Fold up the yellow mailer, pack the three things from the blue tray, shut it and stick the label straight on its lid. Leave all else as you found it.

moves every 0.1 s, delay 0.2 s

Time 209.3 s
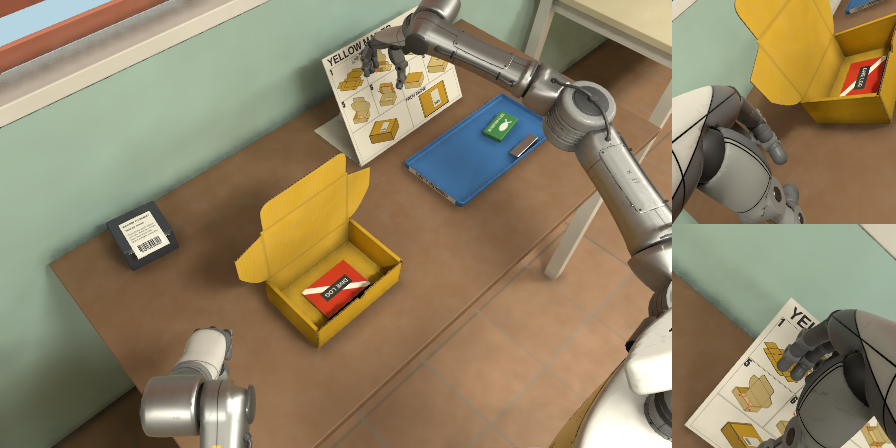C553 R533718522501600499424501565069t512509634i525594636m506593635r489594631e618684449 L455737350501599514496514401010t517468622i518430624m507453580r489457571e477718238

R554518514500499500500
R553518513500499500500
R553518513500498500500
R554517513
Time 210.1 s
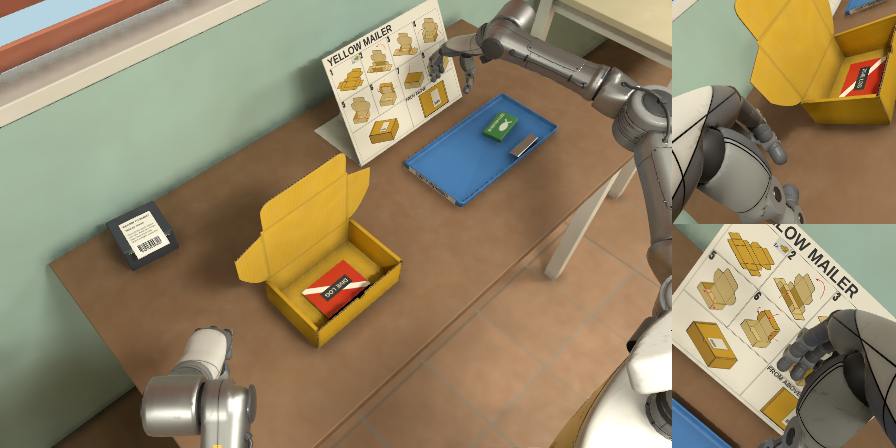C553 R577733536500600501422499562069t512509634i525594636m506593635r489594631e655692455 L455737350501599514496514401010t517468622i518430624m507453580r489457571e477718238

R553517513500499500500
R553518513500499500500
R552521513500499500500
R546526511
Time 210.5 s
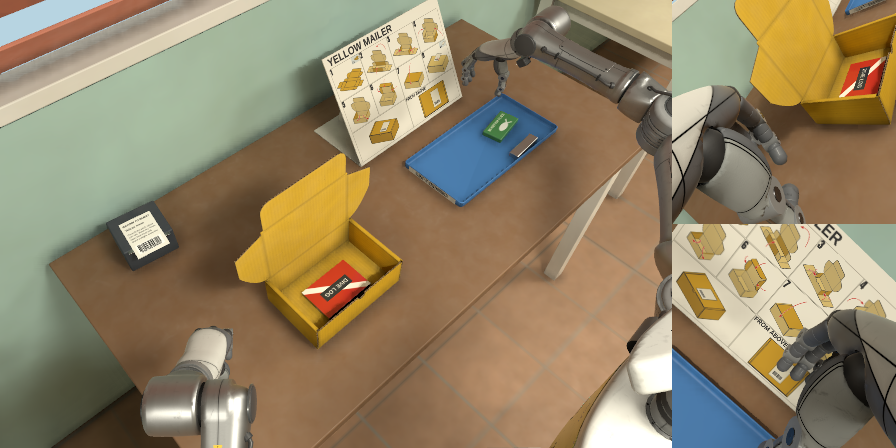C553 R602742543500600501421499561069t512509634i525594636m506593635r489594631e669695453 L455737350501599514496514401010t517468622i518430624m507453580r489457571e476718239

R531538507500499499500
R515545503e497519502
R505532500e495511502
R502511499e496505502
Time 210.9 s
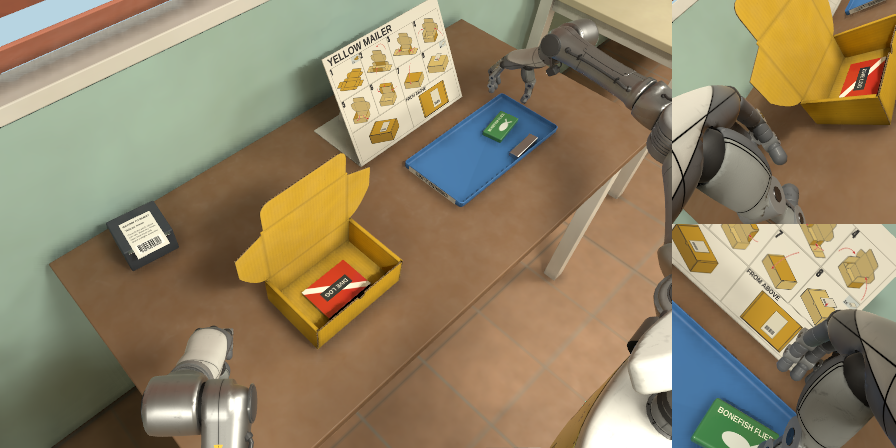C553 R618756547500600500420500559069t512509634i525594636m506593635r489594631e672702453 L456737350501599514496514401010t517468622i518430624m507453580r489457571e476718239

hold
hold
R500498499
hold
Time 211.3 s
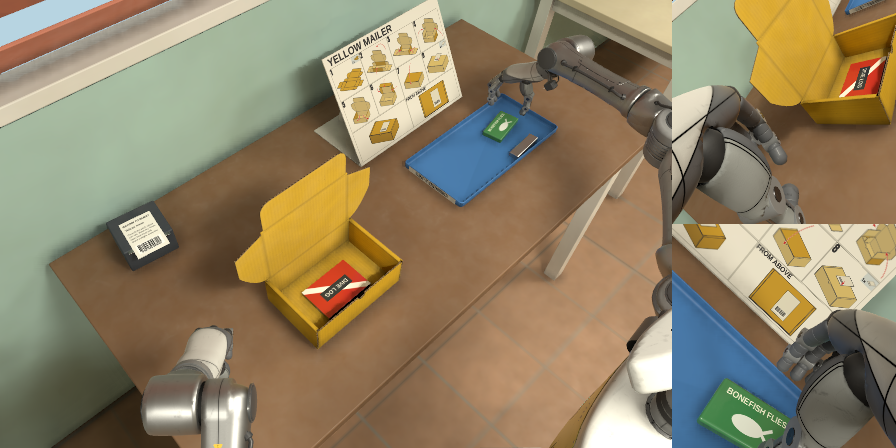C553 R619761547500600500420500559069t512509634i525594636m506593635r489594631e672702453 L456737350501599514496514401010t517468622i518430624m507453580r489457571e476718239

R499508499
R499523499
R498534500
R498535500500501501500
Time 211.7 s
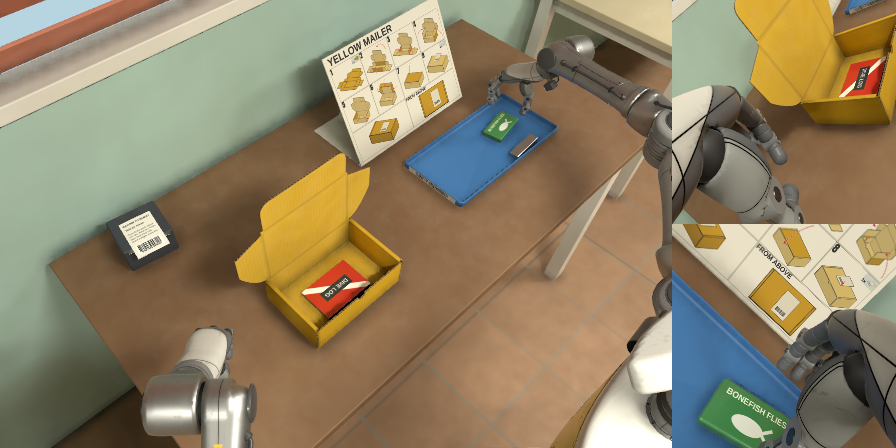C553 R619764547500600500420500559069t512509634i525594636m506593635r489594631e671705453 L455737350501599514496514401010t517468622i518430624m507453580r489457571e476718239

R499529499
R501521499
R500512498
hold
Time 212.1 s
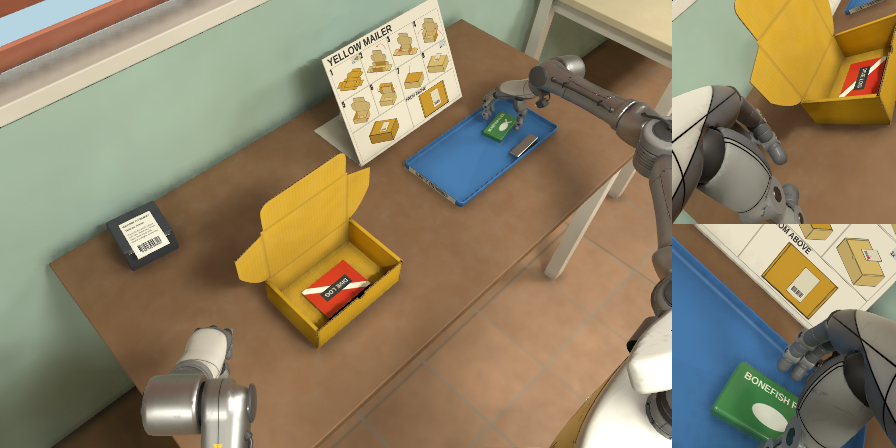C553 R618778548500600500420500560069t512509634i525594636m506593635r489594631e669712454 L455737350501599514496514401010t517468622i518430624m507453580r489457571e476718239

hold
R501499499
hold
hold
hold
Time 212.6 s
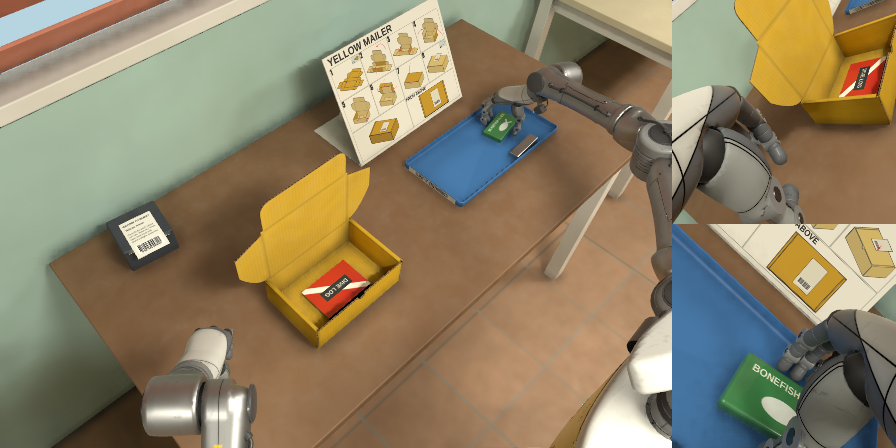C553 R618780548500600500420500560069t512509634i525594636m506593635r489594631e669713454 L455737350501599514496514401010t517468622i518430624m507453580r489457571e476718239

R500498498
Rm500501500
R500498498
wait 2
R500499498t500501500m500498500r500498500
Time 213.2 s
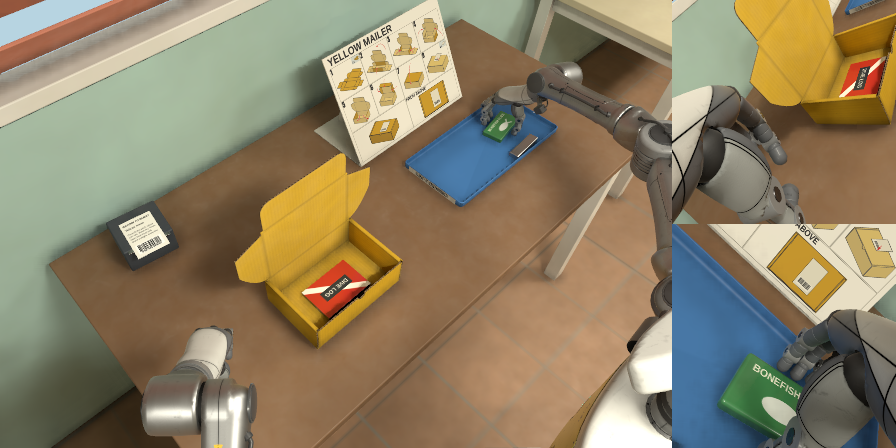C553 R618780548500600500420500560069t512509634i525594636m506594635r489594631e669712454 L455737350501599514496514401010t517468622i518430624m507453580r489457571e476718239

Rt501504500i500496500m500495500r500495500
Rr500495500
Rt501504500i500496500m500495500r500495500
Rt501504500i500496500m500495500r500495500
Rt501504500i500496500m500495500r500495500
Rt501504500i500495500m500495500r500495500
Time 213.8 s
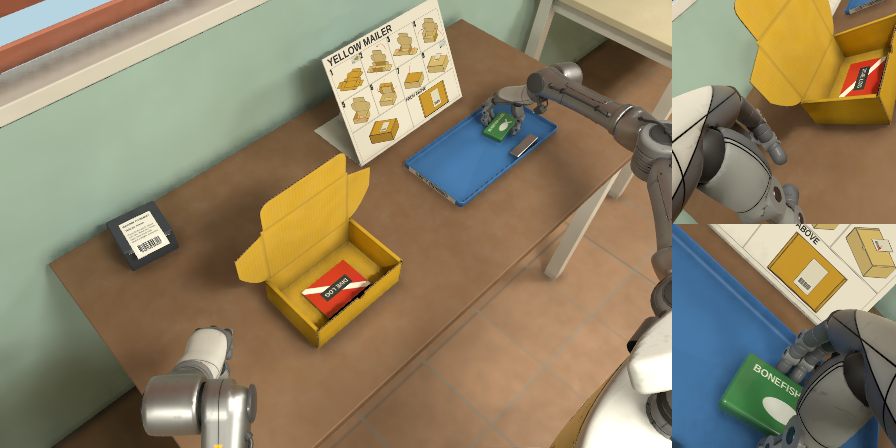C553 R618780548500600500420500560060t512513634i525590636m506588635r489588631e669712453 L455737350501599514496514401010t517468622i518430624m507453580r489457571e476718239

Rt500499500i500495500m501500500r499500500
Ri500495500m500501500
Rt500506500i500498500m500498500r500499500
Rt501519498i499493499m499494499
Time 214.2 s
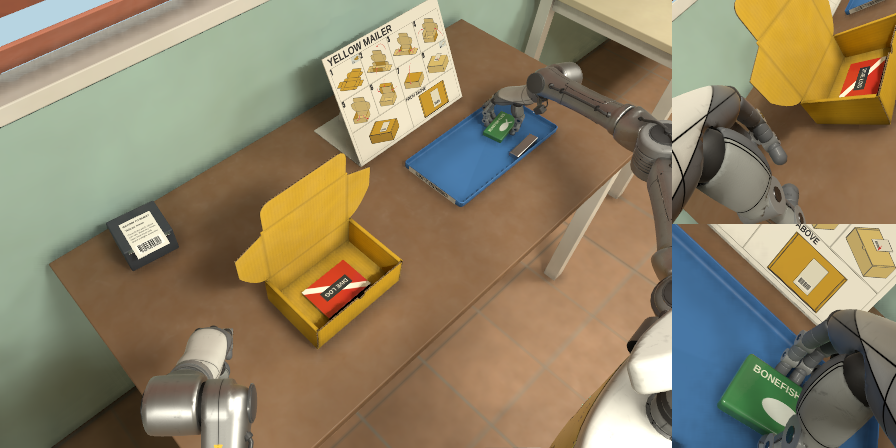C553 R618780548500600500420500560056t512513634i525585636m507586635r489585631e669712453 L455737350501599514496514401010t517468622i518430624m507453580r489457571e476718239

Rt502530495i499487498m500491498r500496500
R500498499t502530494i499485497m500491498r500496500
R500493499t502530494i499483497m500489498
R500486498t502530494r500495499
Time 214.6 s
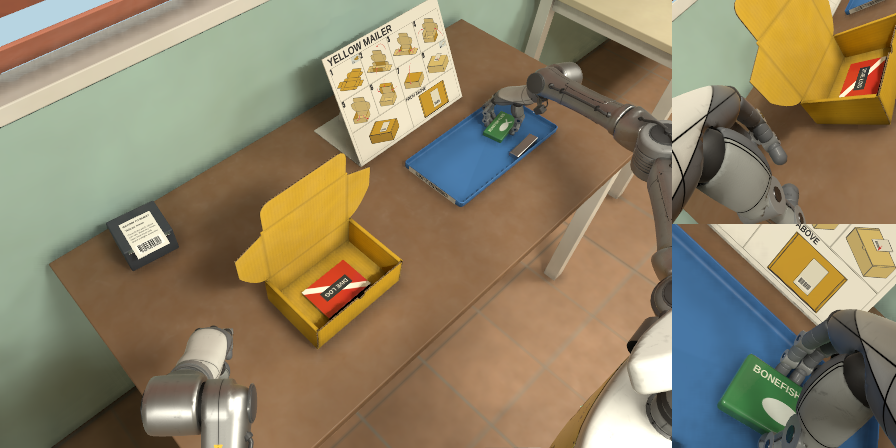C553 R618780548500600500420500560053t513516634i525584636m506585635r489585631e669712454 L455737350501599514496514401010t517468622i518430624m507453580r489457571e476718239

R500475498t502530494e500487501
R500467498t502531494e500483500
R501463499t502531493e499483500
R500466498t502531493
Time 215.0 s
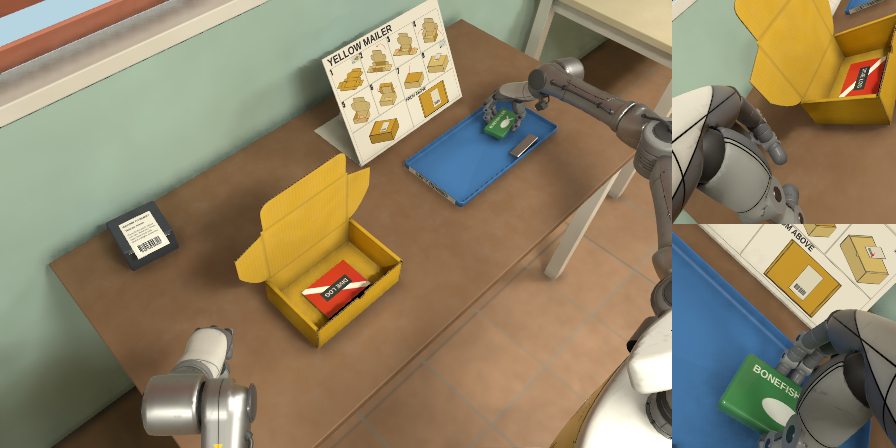C553 R618773548500600500420500560052t513515634i525584636m507584636r489584631e671707453 L456737350501599514496514401010t517468622i518430624m507453580r489457571e476718239

R500478499t502531493
R501491499t502531493
Rt502531494
Rt502531494
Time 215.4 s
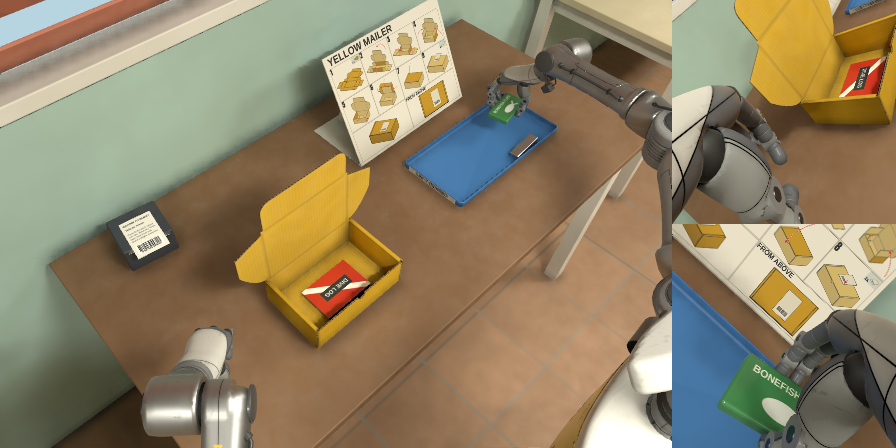C553 R618763547500600500420499560052t513516634i525584636m507584636r489584631e672703453 L455737350501599514496514401010t517468622i518430624m507453580r489457571e476718239

R500495498t502531493
R497476497t502531493
R492457496t502531493
R478454492t502531493
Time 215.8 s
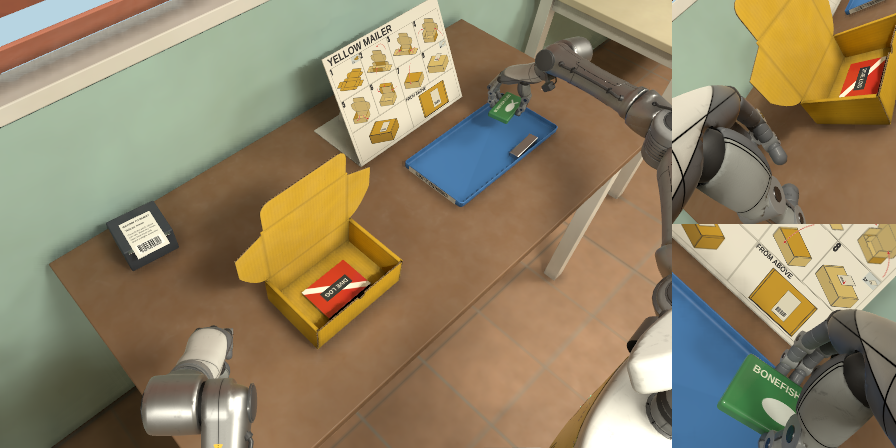C553 R618762548500600500420500560052t513515634i525584636m507584636r489584631e672703453 L455737350501599514496514401010t517468622i518430624m507453580r489457571e476718239

R463464488500501499500t502531493
R453474486t502531493
R450479485500501500500t502531493e478490504
R449480484t502531493
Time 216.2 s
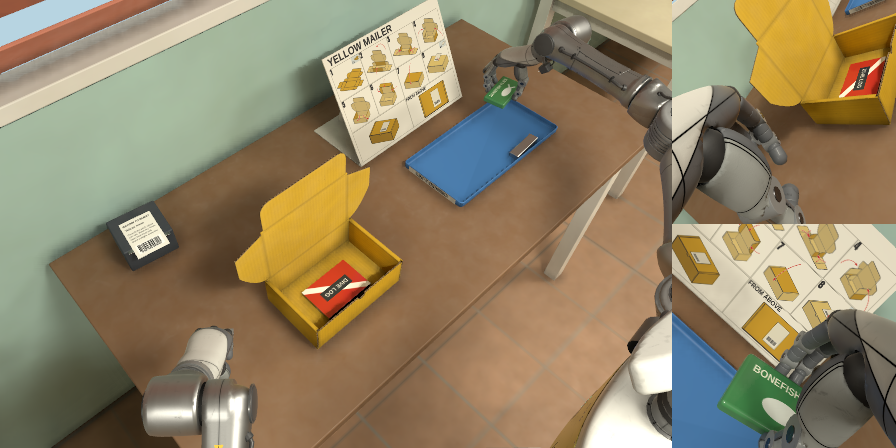C553 R607745544500600500421500561052t513516634i525584636m507584636r489584631e668696453 L456737350501599514496514401010t517468622i518430624m507453580r489457571e476718239

R450480484500501500500t502531493
R449481484500501500500t502531493
R449481485t502531493
R449480485501501501500t502531493
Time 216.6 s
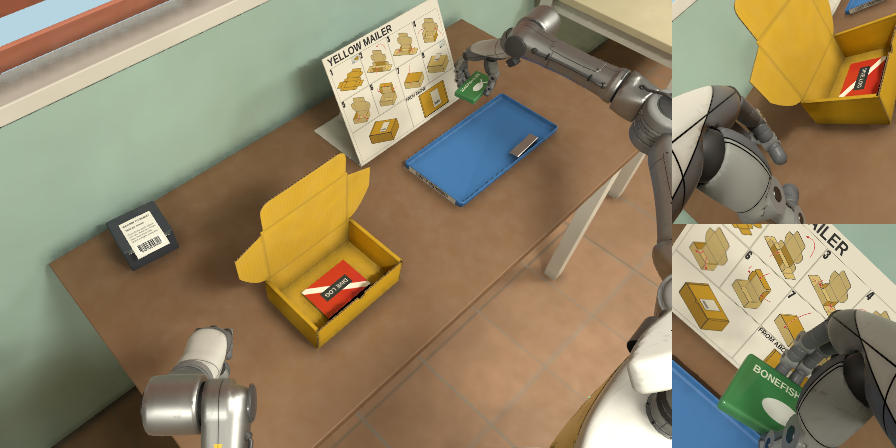C553 R586737538500600500422501562052t513516634i525584636m507584636r489584631e658692454 L456737350501599514496514401010t517468622i518430624m507453580r489457571e476718239

R449480485t502531493e461491500
R450480484500501500500t502531493
R450480484500502500500t502531493
R449481485t502531493
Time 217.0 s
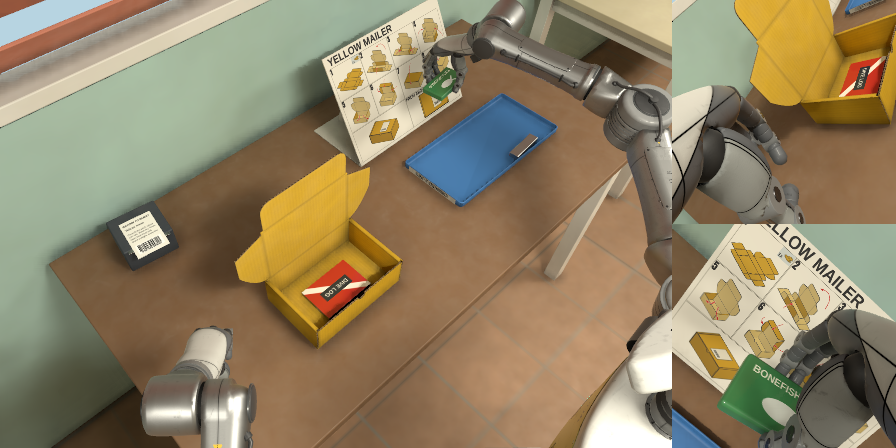C553 R564729533500600500422500563052t513516634i525584636m507584636r489584631e643689454 L455737350501599514496514401010t517468622i518430624m507453580r489457571e476718239

R450481485t502531493
R451481483501501500500t502531493
R453481480t502531493
R460482471501502500500t502531493e470489488
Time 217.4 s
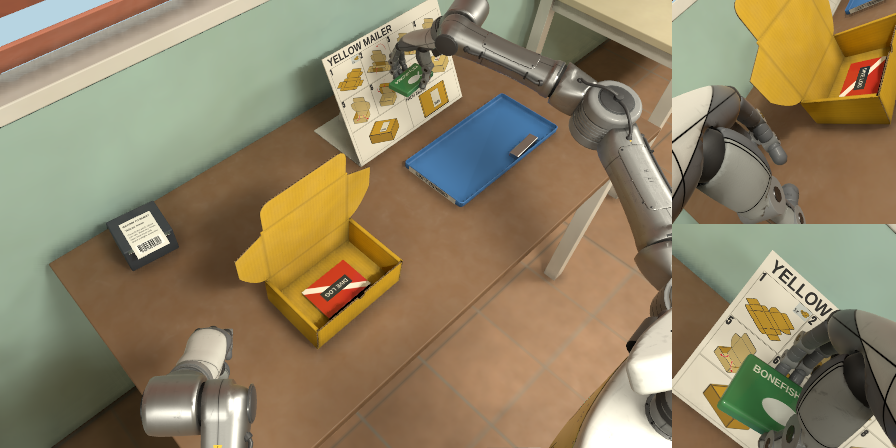C553 R542722527500600499423500564052t513516634i525584636m507584636r489584631e623686451 L455737350501599514496514401010t517468622i518430624m507453580r489457571e476718239

R472484461t502530493
R491488452t502530493
R508493448500501501500t502531493
R520498447499502501500t502531494
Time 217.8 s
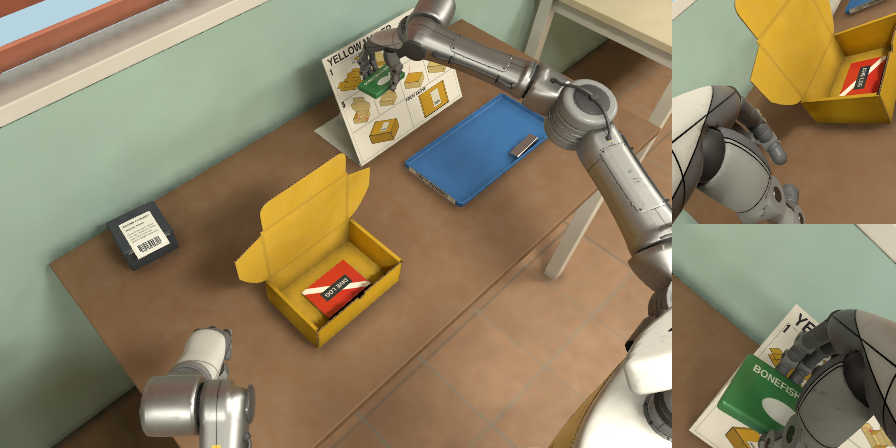C553 R527715514501600501425500566052t513515634i525584636m507584636r489584631e622681449 L455737350501599514496514401010t517468622i518430624m507453580r489457571e477718238

R523500448t502531494
R524500448499501500500t502531494e536492502
R524500448t502531493e533490499
R524499448t502531493
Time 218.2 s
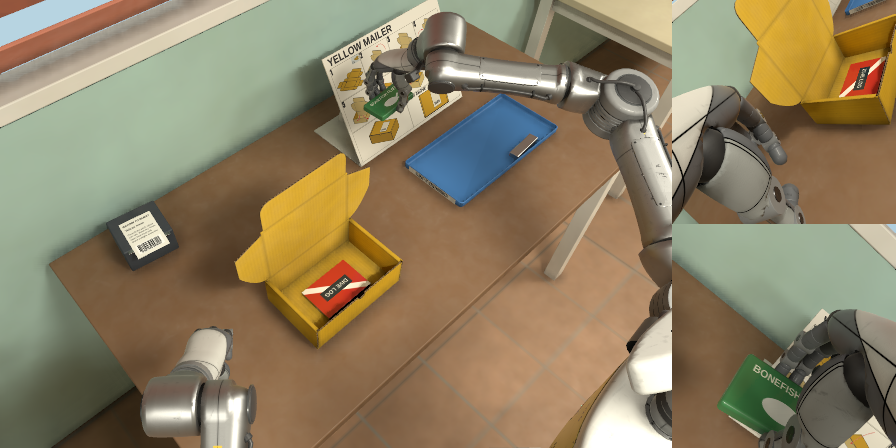C553 R533714492499600502427498568052t513515634i525584636m507584636r489584631e641678452 L455737350501599514496514401010t517468622i518430624m507453580r489457571e477718238

R523500448498501499500t502531493
R520501447t502531493
R514504446498501499500t502531493
R502509448499501499500t502531493
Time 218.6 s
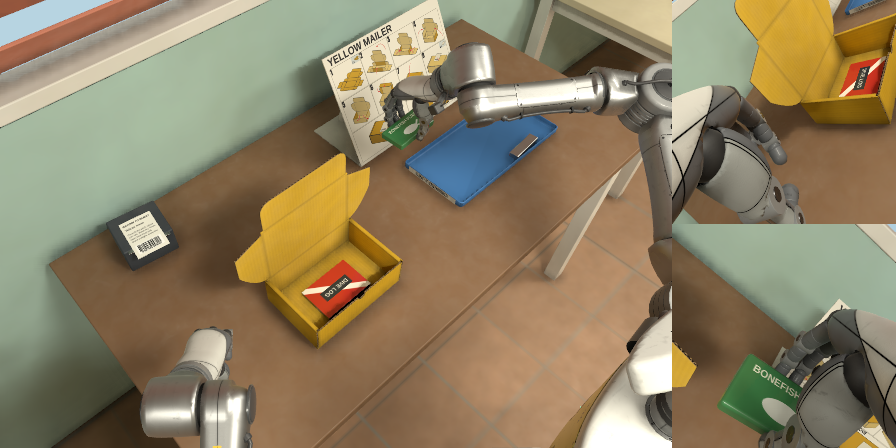C553 R542714470499600502428498569052t513515634i525584636m507584636r489584631e652675451 L455737350501599514496514401010t517468622i518430624m507453580r489457571e476718239

R489515450499501499500t502531493
R476520456499501499500t501531493e464502501
R467523463t501531493e455504500
R463523467499501500500t501531493e451508499
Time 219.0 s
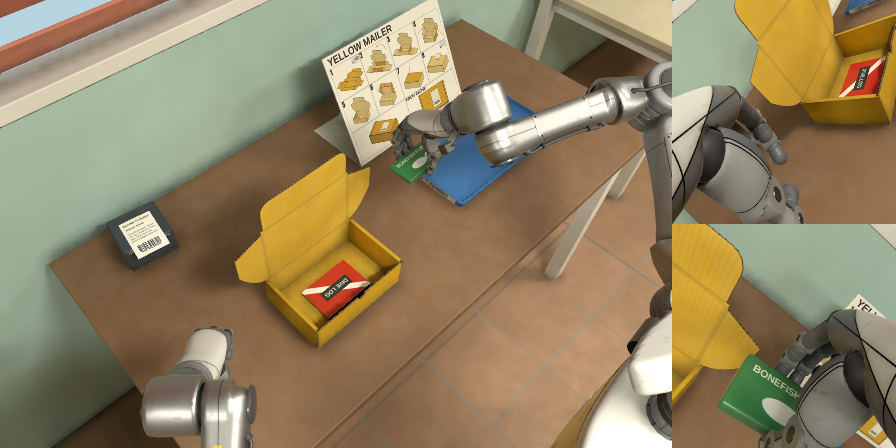C553 R541719448499600501429499570052t513515634i525584636m507584636r489584631e645675451 L455737350501599514496514401010t517468622i518430624m507453580r489457571e476718239

R463524468499501500500t501531493e450511497
R462524469t501531493
R462524469500501500500t501531493
R462524469t501531493
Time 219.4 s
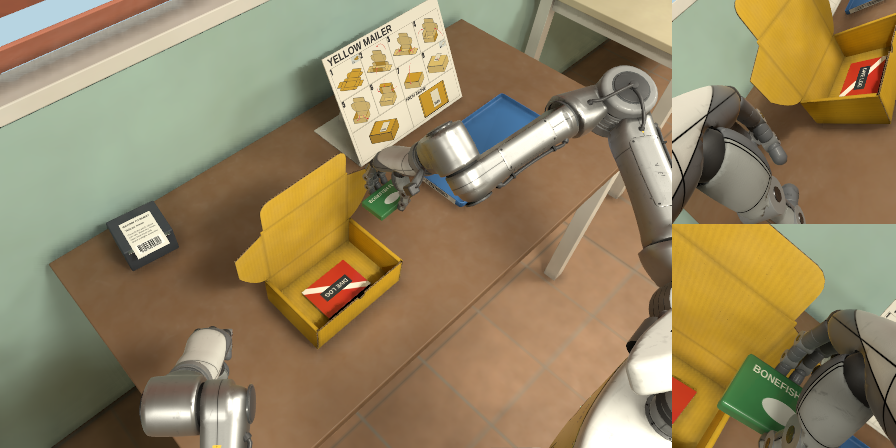C553 R525730435500600500430500571052t513515634i525584636m507584636r489584631e625679450 L455737350501599514496514401010t517468622i518430624m507453580r489457571e476718239

R462524470500501501500t501531493e451515485
R465526472500501501500t501531493e455516484
R471530476t501531493e461520485
R482536485t501531493e474524491
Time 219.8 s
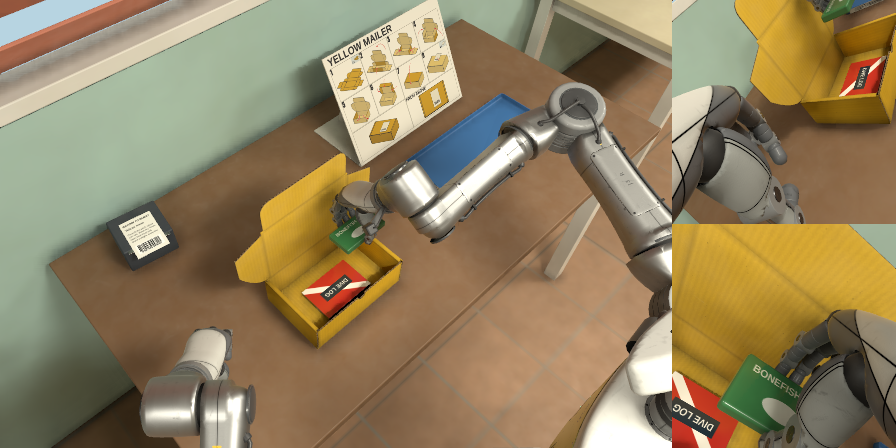C553 R508740422501600500431501573052t513515634i525584636m507584636r489584631e604685444 L455737350501599514496514401010t517468622i518430624m507453580r489457571e476718239

R493539493t501531493
R500525499t501531493
R502509500t501531493
R501499500t501531493
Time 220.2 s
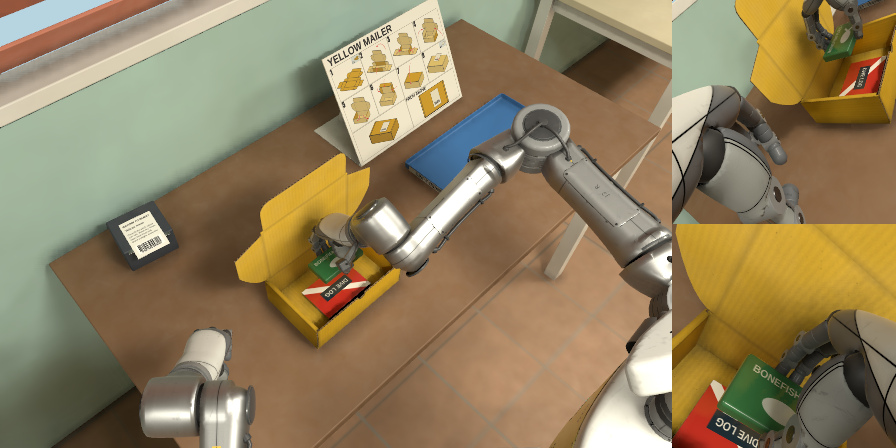C553 R501755416501600500431501573052t513515634i525584636m507584636r489584631e597694441 L455737350501599514496514401010t517468622i518430624m507453580r489457571e476718239

Rt501531493
R501502500500501501500t501531493
R502518501t501531493
R503535501t501531493
